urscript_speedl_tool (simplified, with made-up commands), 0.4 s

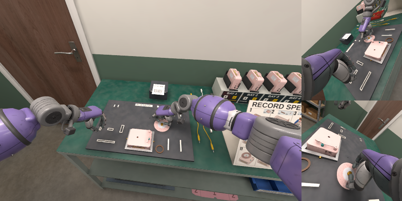R 61 590 420, 0 100 0, -89 0 46, 12, tips 18 28 106, 17 66 108, 6 43 74, -10 40 66. L -227 488 327, 0 100 -1, -58 0 -81, 12, tips 15 -33 124, 24 -61 125, 7 -60 126, -10 -40 66. Base. Head 5 45. Camera 623, 0 70 71, 100 0 0

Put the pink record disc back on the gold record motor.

right: speedl(in_tool([0.000, 0.000, 0.031, -0.01, -0.02, 0.00]), a=5)
right: rq_move(223)
right: set_thumb([0.000, 0.000, 0.000])
right: set_index([0.000, 0.000, 0.000])
right: set_middle([0.000, 0.000, 0.000])
right: set_ring([0.000, 0.000, 0.000])
left: speedl(in_tool([0.000, 0.000, 0.000, 0.00, 0.00, 0.00]), a=5)
left: rq_move(222)
left: set_thumb([0.000, 0.000, 0.000])
left: set_index([0.000, 0.000, 0.000])
left: set_middle([0.000, 0.000, 0.000])
left: set_ring([0.000, 0.000, 0.000])
set_base([0.000, 0.000, 0.000])
set_head([0.00, 0.00])
